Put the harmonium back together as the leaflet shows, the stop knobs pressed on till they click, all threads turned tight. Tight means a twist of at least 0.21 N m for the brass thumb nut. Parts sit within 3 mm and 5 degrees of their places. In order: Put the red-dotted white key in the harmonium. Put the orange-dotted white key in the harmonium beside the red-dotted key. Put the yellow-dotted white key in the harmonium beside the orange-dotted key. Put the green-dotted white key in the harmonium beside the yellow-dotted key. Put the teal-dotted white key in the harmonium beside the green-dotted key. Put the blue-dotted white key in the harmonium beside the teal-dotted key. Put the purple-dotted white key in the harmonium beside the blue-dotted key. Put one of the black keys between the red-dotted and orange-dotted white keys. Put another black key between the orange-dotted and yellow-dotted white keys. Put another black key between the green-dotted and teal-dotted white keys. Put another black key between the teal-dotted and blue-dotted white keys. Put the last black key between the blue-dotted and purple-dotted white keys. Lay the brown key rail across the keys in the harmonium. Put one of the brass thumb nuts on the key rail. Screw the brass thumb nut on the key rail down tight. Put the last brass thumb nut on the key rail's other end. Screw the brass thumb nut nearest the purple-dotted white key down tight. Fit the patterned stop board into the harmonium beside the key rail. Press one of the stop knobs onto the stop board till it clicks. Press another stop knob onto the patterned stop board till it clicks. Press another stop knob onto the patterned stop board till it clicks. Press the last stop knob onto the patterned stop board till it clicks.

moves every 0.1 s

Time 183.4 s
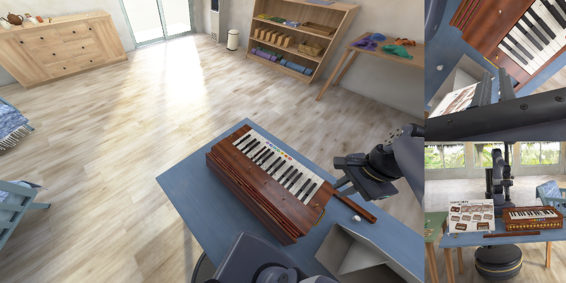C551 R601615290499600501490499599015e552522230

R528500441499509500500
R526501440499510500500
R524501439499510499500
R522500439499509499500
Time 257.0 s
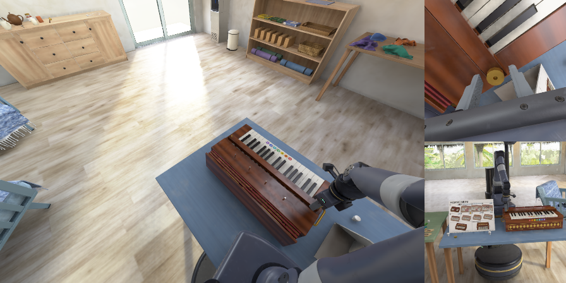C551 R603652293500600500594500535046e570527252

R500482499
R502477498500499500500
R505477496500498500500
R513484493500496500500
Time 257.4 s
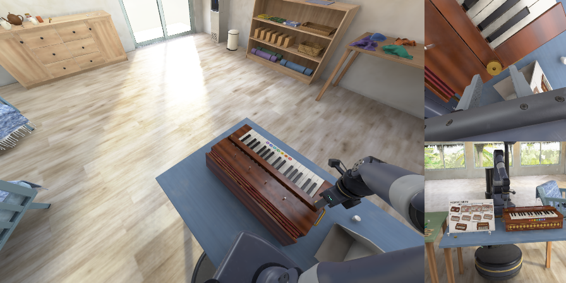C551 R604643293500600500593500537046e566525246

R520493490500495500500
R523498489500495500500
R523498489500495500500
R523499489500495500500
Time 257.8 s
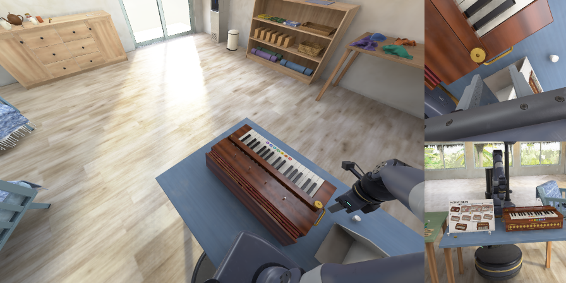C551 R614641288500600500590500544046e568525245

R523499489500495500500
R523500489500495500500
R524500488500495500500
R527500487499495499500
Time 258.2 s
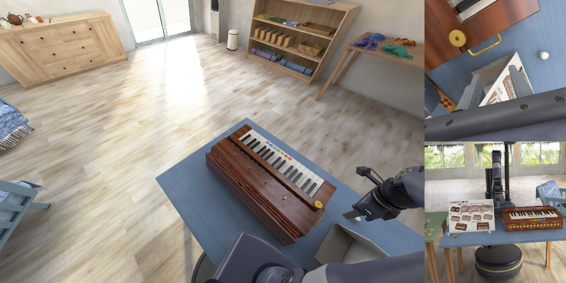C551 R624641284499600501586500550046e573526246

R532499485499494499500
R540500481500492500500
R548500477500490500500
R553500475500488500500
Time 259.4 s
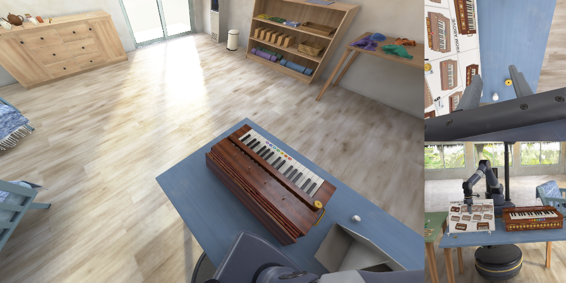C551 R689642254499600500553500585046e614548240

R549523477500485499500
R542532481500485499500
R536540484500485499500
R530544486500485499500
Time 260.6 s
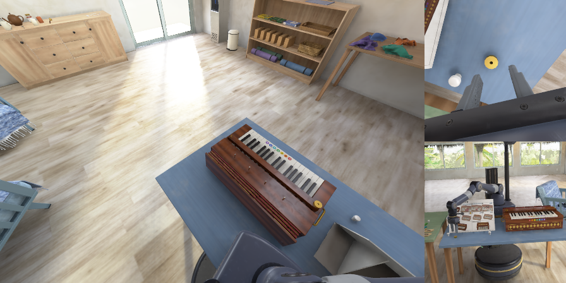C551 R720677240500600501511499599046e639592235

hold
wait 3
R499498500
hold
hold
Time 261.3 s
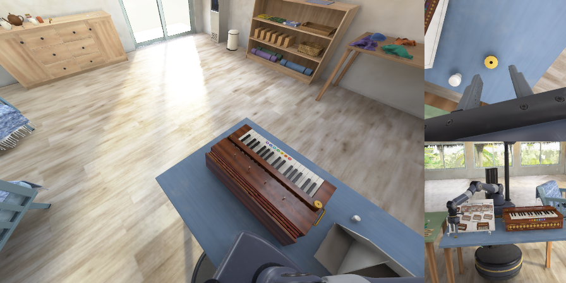C551 R720677240500600501511499599046e639592235

hold
R497507499500499500500
R495516497499498500500
R494523496
R495524497
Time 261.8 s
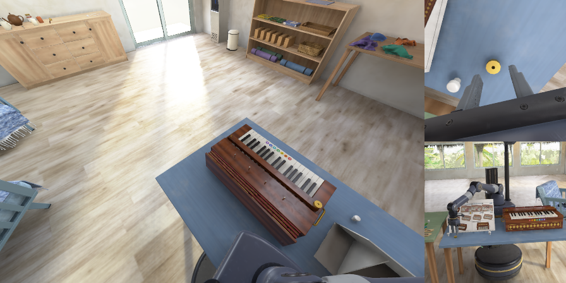C551 R718683239500600500509500600046e640593235

R497521498
R498516499
R499509500
hold
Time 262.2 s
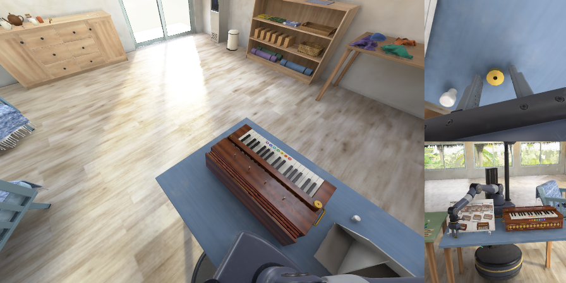C551 R718691239500600500509500600046e640597234

hold
hold
R499498500500499500460
R499498500500499500460
R499499500500500500460
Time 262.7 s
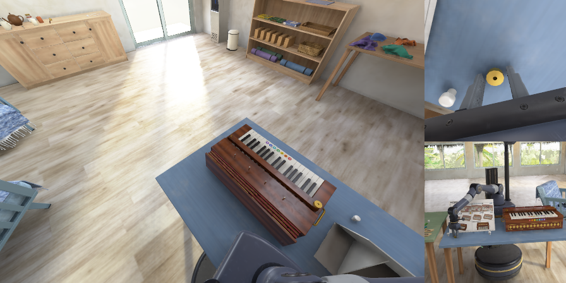C551 R718691239500600500508500600034e640597234

R499499500500500500466
hold
hold
R499494500
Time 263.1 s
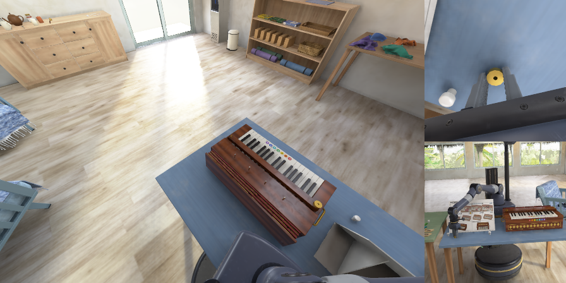C551 R717691239500600500508500600026e640597234

R499485500
R498476501500498499500
R495471503500494500500
R490466506500489500500
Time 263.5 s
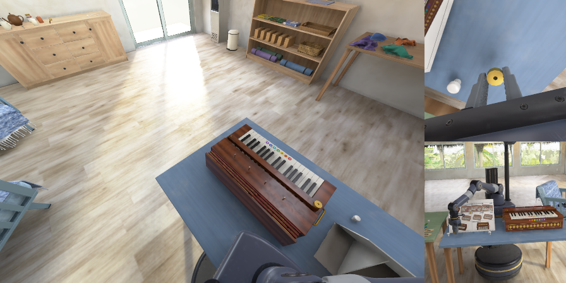C551 R716680240500600500502500600026e639590235

R485464510500482500500
R480457514500475500500
R476452517500471501500
R472448519500468501500
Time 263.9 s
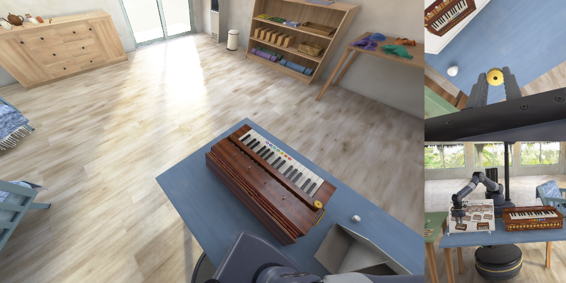C551 R708662246500600500464500593026e632571237

R468448522500465500500
R464453525500465500500
R459461529500465501500
R454471532500466501500
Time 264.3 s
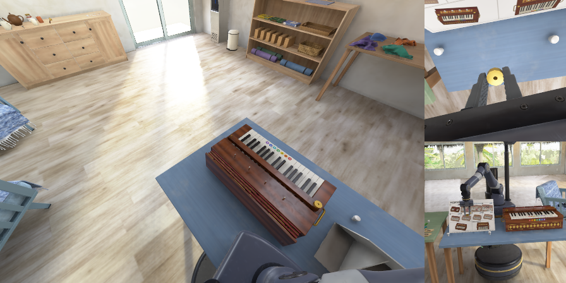C551 R692643257501600500422501563026e617552242

R451481535500469501500
R449490537500472501500
R449496538500474501500
R448499538500474500500
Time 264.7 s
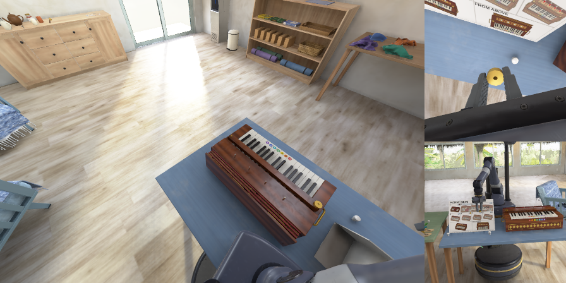C551 R670639273500600500403500526026e603540247

R448500538500474500500
R448500537501475500500
R449499537501475501500
R448499537500475501500
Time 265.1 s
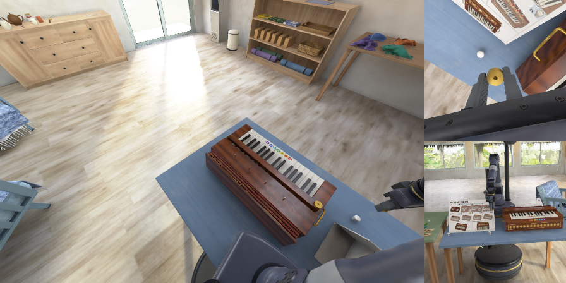C551 R648639289500600500401500488026e590533252

R449500537500475501500
R449500538501475500500
R449499538501475500500
R448499538500475501500
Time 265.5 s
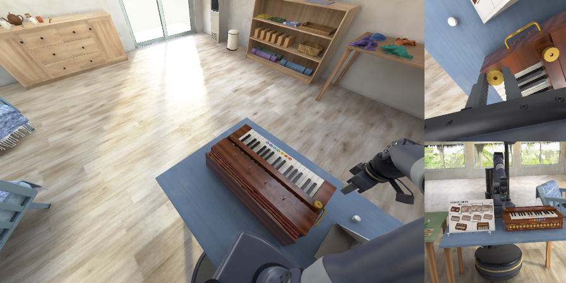C551 R626640306501600500413501451026e579530256

R449500537500476501500
R450500537501476501500
R449499537501475500500
R450499537500475500500
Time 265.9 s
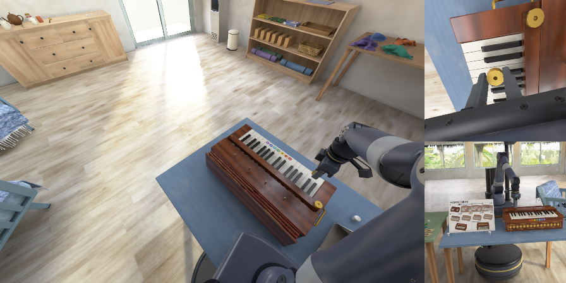C551 R604640322501600500436501423026e571530261

R449500538500475501500
R449500537501475501500
R449499537501475500500
R449499538501475500500
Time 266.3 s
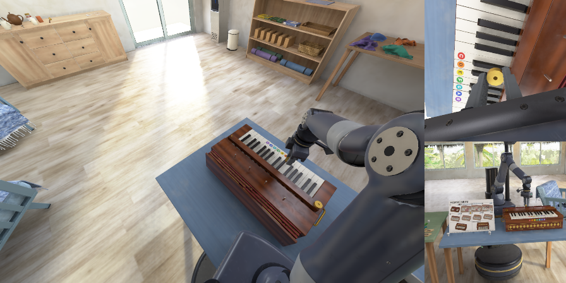C551 R582640338501600500469500405026e564532269

R449500538500475501500
R449499538500475501500
R451499537501476500500
R452499536501476500500
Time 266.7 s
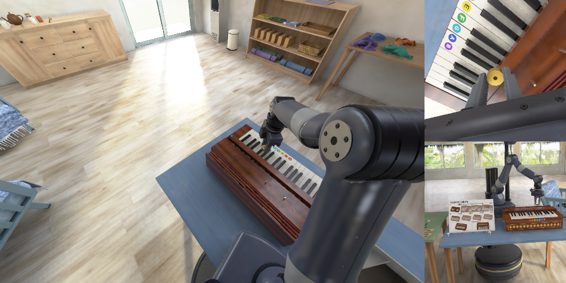C551 R559640354501600500507500400026e556537279

R453500534500477501500
R459500530500480501500
R468499524501484500500
R474498519501487500500
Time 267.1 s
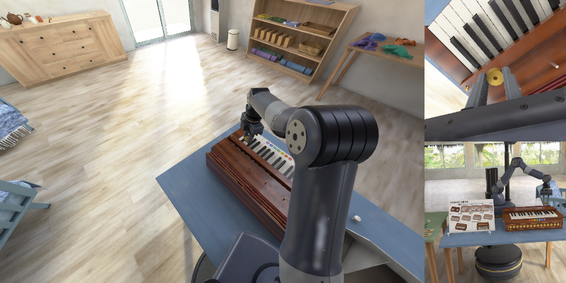C551 R543640366501600500535500406026e548544288

R478499515500489500500
R480500514500490501500
R480500514500490501500
R480500514501489500500
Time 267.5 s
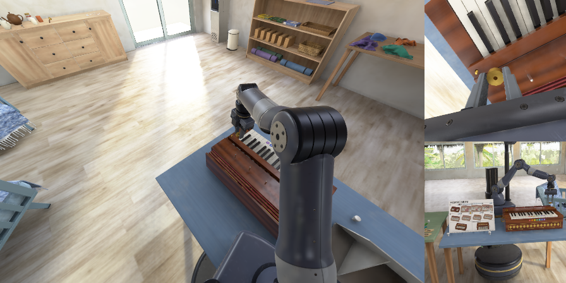C551 R534640373500600500549500413026e544549294

R479500514501489500500
R480502514500489500500
R483507512500490500500
R488512509501492500500
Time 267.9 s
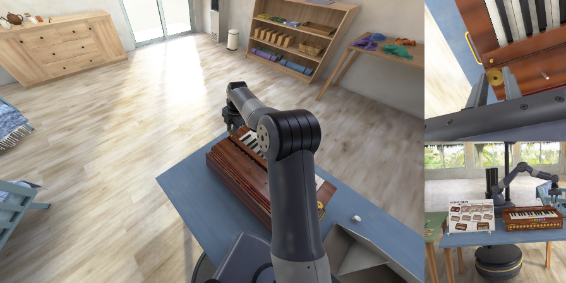C551 R526643379500600500562500422026e540555299

R494515504501495500500
R499512500
hold
R501500499
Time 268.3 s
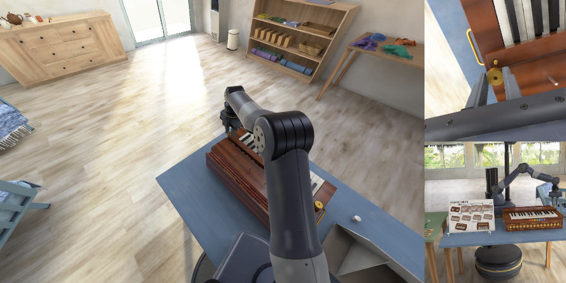C551 R525647380500600501564500423026e539558301

hold
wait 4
R501499497
hold
hold
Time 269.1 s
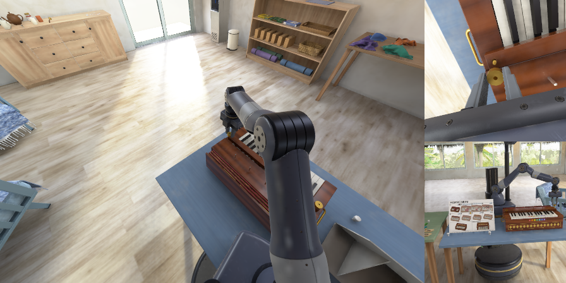C551 R525647379500600501564500423026e539558300

hold
R502499500
R504500501
R505500501
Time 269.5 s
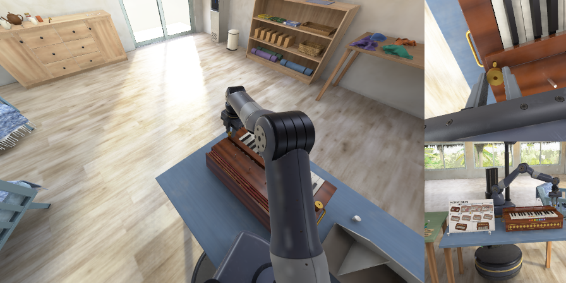C551 R526647380500600501564500423026e539558301

R505500501500500501500
R505500501
R504501502
R504502501
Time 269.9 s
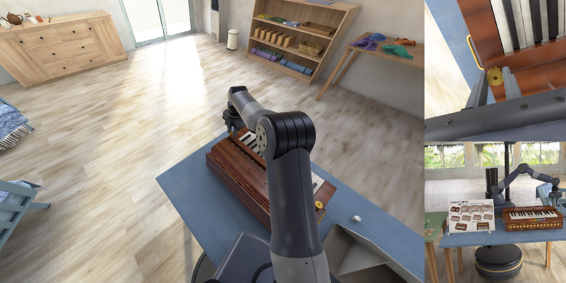C551 R528648381500600501564501423026e540559302

R503503500
R502504500
R500505499
R500504499
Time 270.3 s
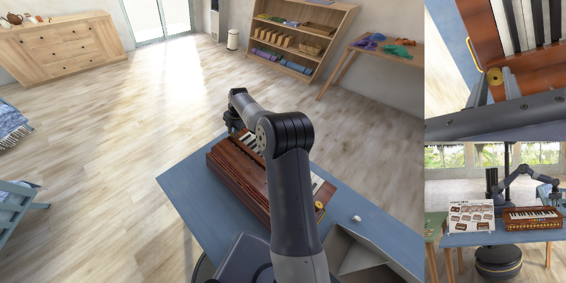C551 R528650381500600501564501423026e541560302

R500504499
R500505499
R500506499
R500508499
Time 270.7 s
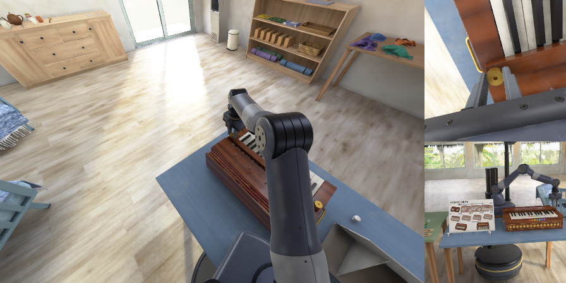C551 R528651381500600501564501424026e540560303

R500499499
hold
hold
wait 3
R500499499500523500500
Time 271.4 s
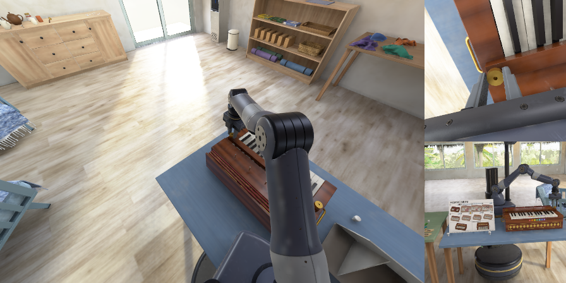C551 R528651381500600501564501423026e540560303

R500499499500546501500
R500499499500554501500
R500499499499556501500
R500499500500555501500
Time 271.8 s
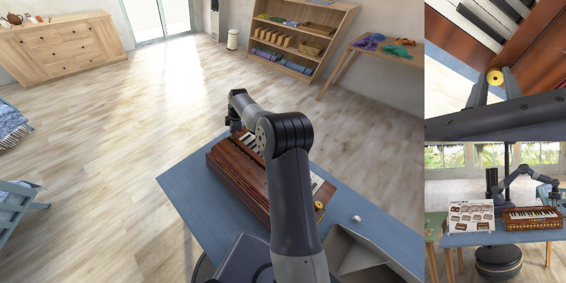C551 R528651381500600500495500400026e541560303

R500499500500556500500
R500499500500556500500
R500499500500555501500
R500499501500555501500
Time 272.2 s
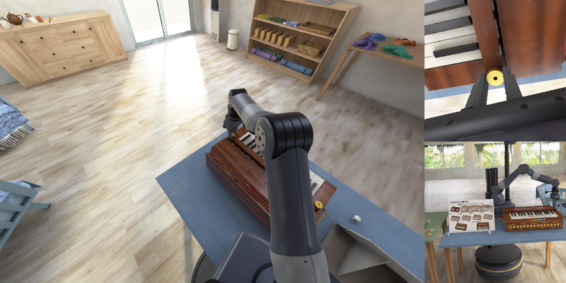C551 R528651381500600500424500435026e540560303

R500499501500556501500
R500499501501556501500
R501499501501555500500
R501499501501555500500
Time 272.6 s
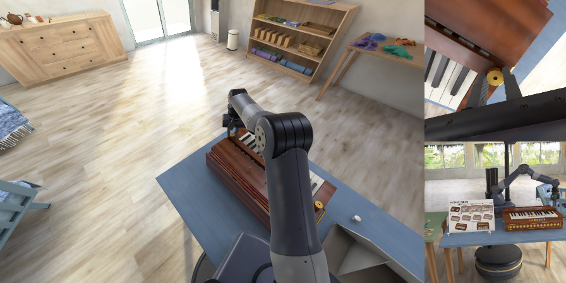C551 R528651381500600500401500513026e540560303

R501499501501556500500
R501499501501555500500
R501499501501555500500
R502499501501556500500
